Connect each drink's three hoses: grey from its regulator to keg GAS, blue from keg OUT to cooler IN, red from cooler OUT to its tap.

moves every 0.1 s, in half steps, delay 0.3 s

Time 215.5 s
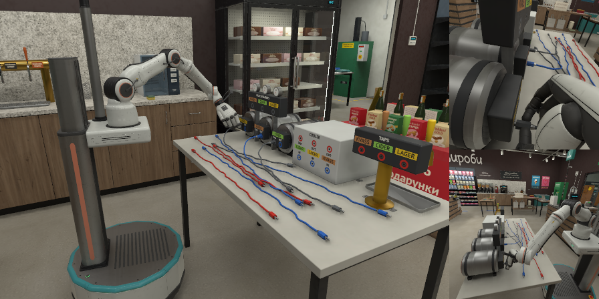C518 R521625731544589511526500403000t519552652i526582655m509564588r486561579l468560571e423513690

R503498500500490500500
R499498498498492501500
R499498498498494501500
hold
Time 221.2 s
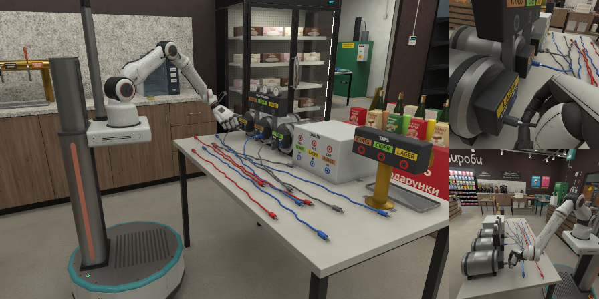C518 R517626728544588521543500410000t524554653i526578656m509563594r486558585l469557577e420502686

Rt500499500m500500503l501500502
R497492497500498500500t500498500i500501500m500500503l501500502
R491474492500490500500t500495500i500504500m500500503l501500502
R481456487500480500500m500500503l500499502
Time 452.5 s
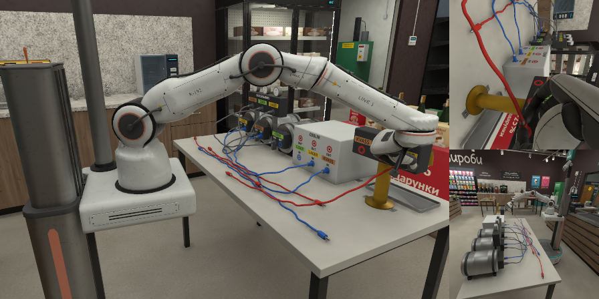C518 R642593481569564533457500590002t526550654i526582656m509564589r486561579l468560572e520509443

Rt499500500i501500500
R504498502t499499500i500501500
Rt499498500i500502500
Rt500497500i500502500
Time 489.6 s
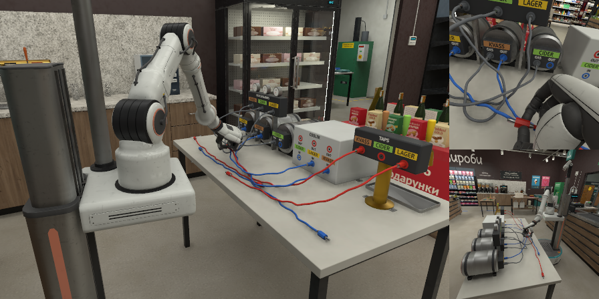C518 R505622622493590542598498518000t525551652i526582657m509564589r486561580l469559572e458488516

R555432442495532497500
R553434442495532497500
R556432439496532495500
R557432438496530495500
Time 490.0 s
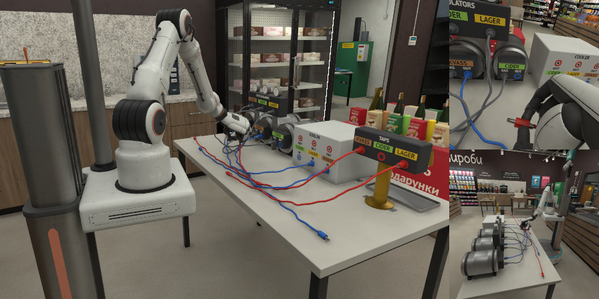C518 R518607610505591541600496496000t525551652i526582657m509564589r485561580l469559572e458479508

R557438440496530495500
R563446438495534494500
R567456434495536494500
R572470430496536495500
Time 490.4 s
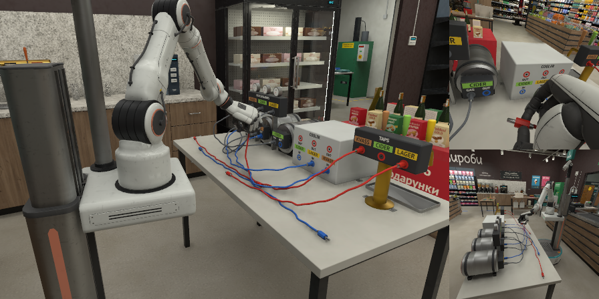C518 R530593597517591537596493473000t525551652i526581657m509564589r485561580l469559572e458473500

R573484429496536495500
R575502428495536494500
R573516432495536494500
R573528432496534495500
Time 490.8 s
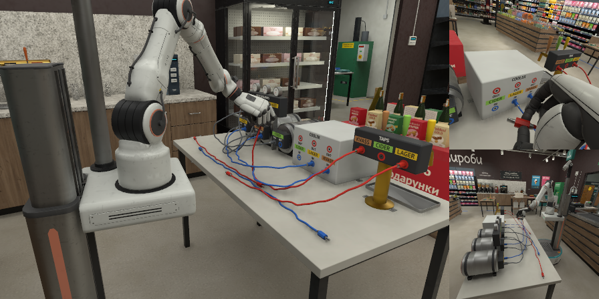C518 R546585582528591530586490450000t525551652i526581657m509564589r485561580l469559572e461473498

R571534436496532495500
R570540434496532495500
R569542436498532494500
R567542437498530494500
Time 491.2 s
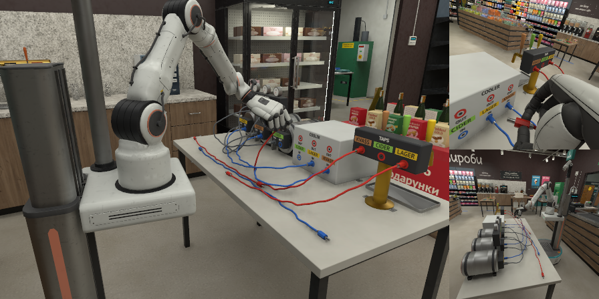C518 R562589567537591519570486430000t525551652i526581657m509564589r485561580l469559572e470479502

R570542437496530495500
R571542442496530495500
R569538454498526494500
R560530478499518496500
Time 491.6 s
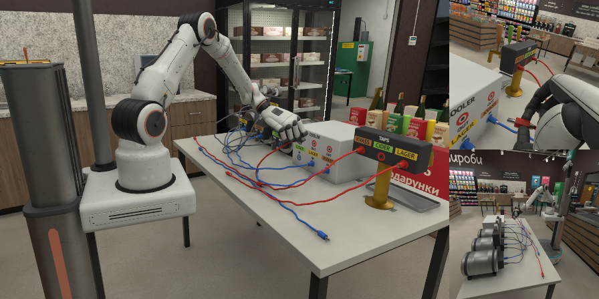C518 R578599553543590508551483416000t525551652i526581657m509564589r485561580l469559572e481489507

R543518500499510498500
R521506506
hold
R499496498
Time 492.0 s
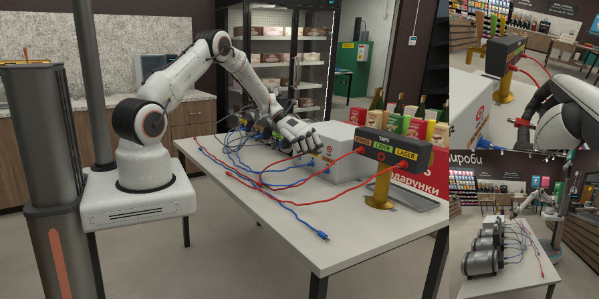C518 R592607546545589499535481409000t525551652i526581657m509564589r485561580l469559572e490502510

hold
hold
hold
hold
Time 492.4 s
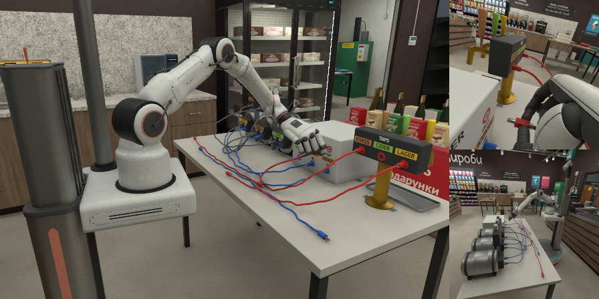C518 R594607546546589498535480408000t525551652i526581657m509564589r485561580l469559572e491503511

R497496500
hold
R499498498
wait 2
R513496510
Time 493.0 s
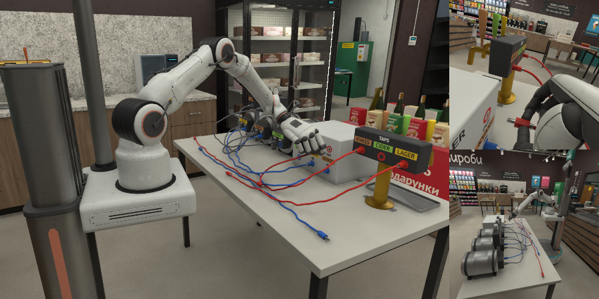C518 R594607547546589498535480408000t525551652i526581657m509564589r485561580l469559572e491503511

R527496519
R533496519
R530496514
R522496510
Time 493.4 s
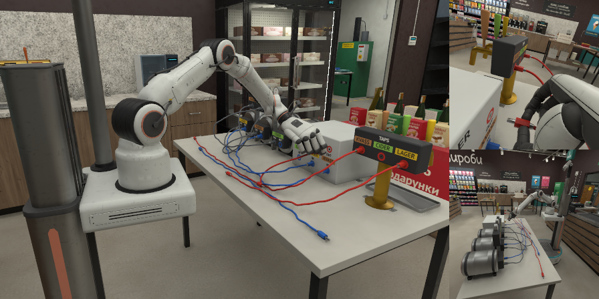C518 R597607549546589498535480408000t525551652i526581657m509564589r485561580l469559572e492507512

R512496505
R507496502
R504496499
R504498499
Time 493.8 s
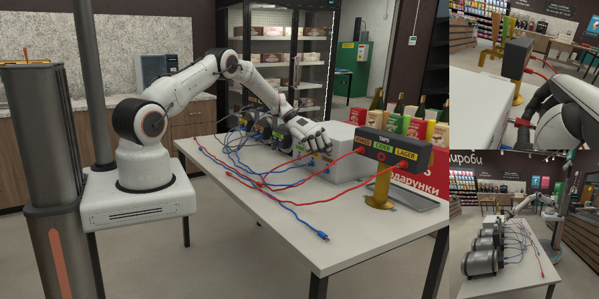C518 R602607552545589497534480408000t525551652i526581657m509564589r485561580l469559572e494512513

R507498502
R508498503
R510496505
R508496503
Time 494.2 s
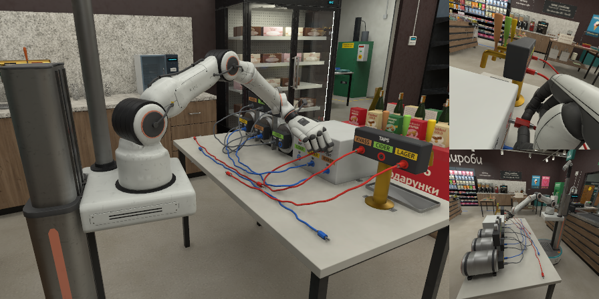C518 R603607552546589498535480408000t524551652i526582657m509564589r485561580l469559572e495514513

hold
hold
hold
R507498505502504499500
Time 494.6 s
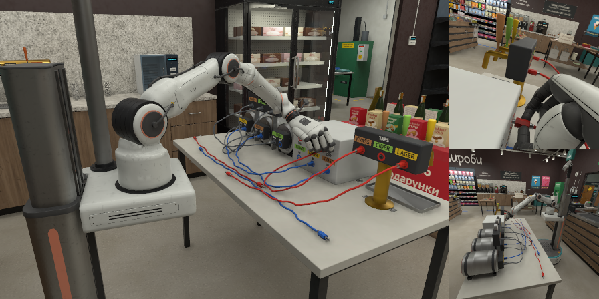C518 R604607553546589498534480408000t524552652i526582657m509564589r485561580l469559572e496515514

R511498509502510499500
R513498510500510497500
R516496513500510497500
R519496513502508499500
R518496511502508499500
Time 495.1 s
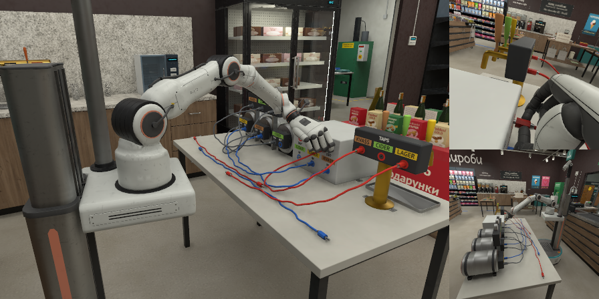C518 R605607554546589496530480407000t523552652i526582657m509564589r485561580l469559572e497521515

R508494509
hold
R504496505501496502500
R498496501500492503500
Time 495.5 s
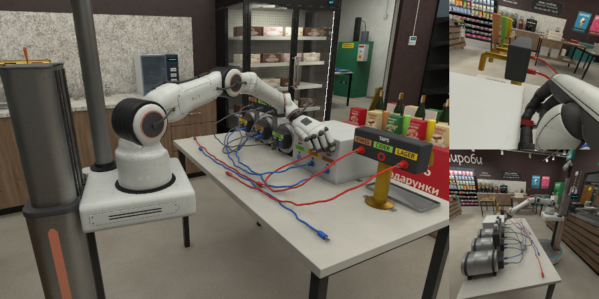C518 R607607555548588493523480405000t520553651i526582657m509564589r485561580l469559572e498529517

R496496498500490503500
R492496497498490501500
R492496497498494501500
hold
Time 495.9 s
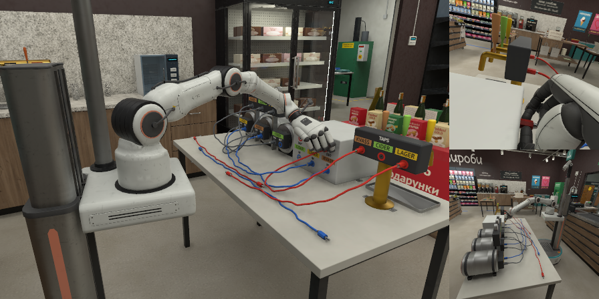C518 R607607554547588495526480406000t521553651i526582657m509564589r485561580l469559572e497523516

hold
Rt504520491i504477486
Rt501507497i501491496
Rt500499500i501500500
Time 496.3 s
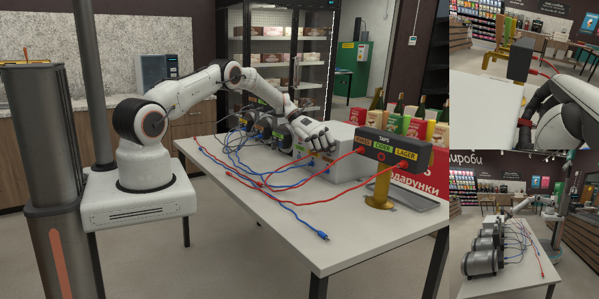C518 R607607554547588496530480407000t522552652i526582657m509564589r485561580l469559572e497521515

Ri500501500
Rt500499499i500501499
Rt500498499i500501499
Rt500494501i499505499m500499503r500499502l500499502
Rt501493502i499506499m500499508r500500505
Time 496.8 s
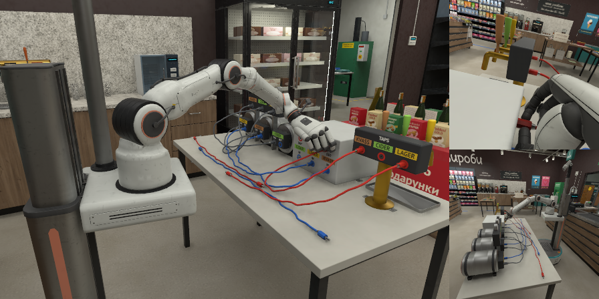C518 R606607554547588496530480407003t522550652i526584658m509564589r485561580l469559572e497520515

Rt502496502i499505498m500499508r500498505l501497507
Ri499501499m500500509r501495506l501499504
R497494497t501499501i499501500m500499508r501497506l501498508
R492480497t500497501m500499507r500498505
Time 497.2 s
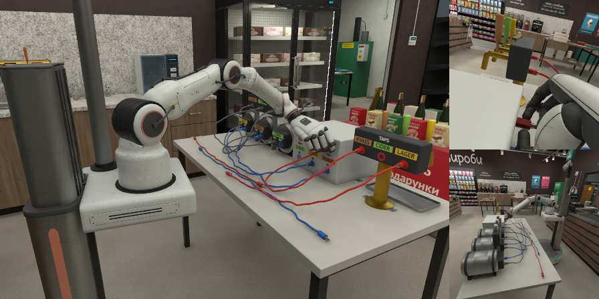C518 R606607554547588496530480407011t523544653i525590657m509563594r485560583l468558574e497520515

R480464496i500501500m500500503l501499505
R465448490i500501500m500500502r500500503
R453440482
R445442473r500501502
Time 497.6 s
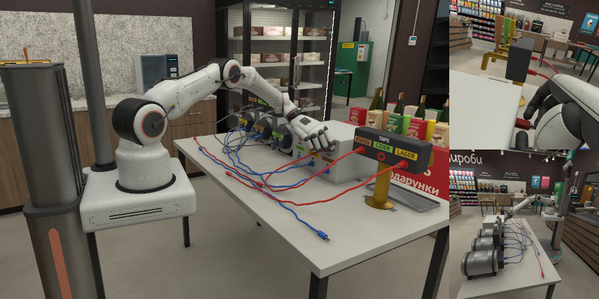C518 R605605554547588496530480407013t524542655i524592657m509562604r486556590l469556583e495516514

R443452470r500501502
R452466475
R466476482
R482486489
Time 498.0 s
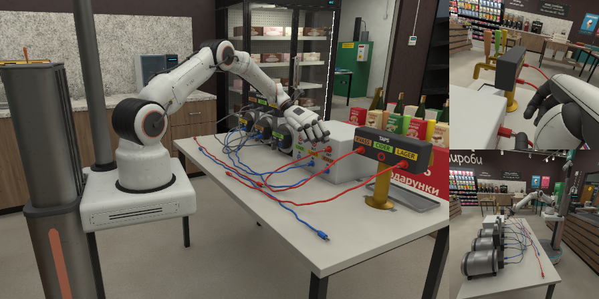C518 R595593551547588497530480407015t524541655i524592657m509562605r486557593l470555584e488499510

hold
hold
hold
hold
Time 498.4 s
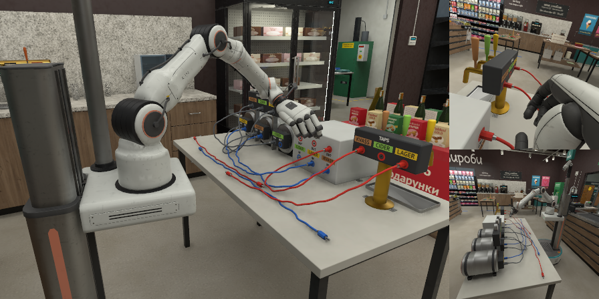C518 R589588548547588497530480407015t524541655i524592657m509562605r486557594l470555584e485494508

hold
B500504500
B500516500
B499532500
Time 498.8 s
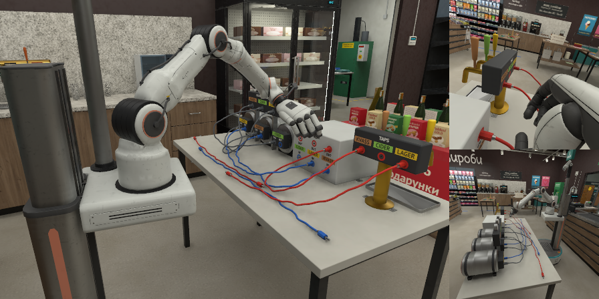C518 R589589548547588496530480407015t524541655i524592657m509562605r486557594l470555584e485494508

B499545500
B499552500
B499549500
B499541499
